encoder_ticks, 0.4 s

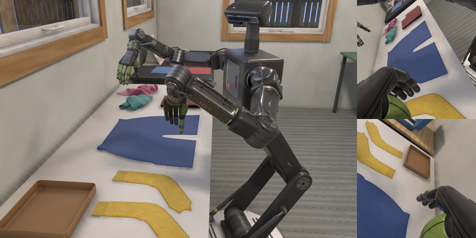R joints 82 47 -53 83 95 -86 -25, 540 -223 1123, 1 0 -100, 50 87 0, 96, tips 15 -12 123, 21 106 124, 4 106 125, -13 107 122, -28 104 102. L joints 61 63 -31 93 115 -108 -58, 401 328 1098, -1 -1 -100, 9 100 -1, 51, tips 15 -14 124, 21 -80 125, 4 -80 125, -12 -81 122, -28 -83 109. Torso joints 438. Base. Camera 588 1320 1534, -17 -91 -38, -98 18 0
2976,2580,1450,2996,3134,1068,1769,96,15,-12,123,21,106,124,4,106,125,-13,107,122,-28,104,102,2745,2762,1699,3109,3357,818,1385,51,15,-14,124,21,-80,125,4,-80,125,-12,-81,122,-28,-83,109,438,0,0,2048

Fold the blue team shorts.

2975,2580,1450,2996,3134,1068,1769,96,15,-12,123,21,106,124,4,106,125,-13,107,122,-28,104,102,2745,2763,1697,3107,3357,819,1382,51,15,-13,124,21,-80,125,4,-81,126,-12,-81,122,-27,-83,110,392,0,0,2048
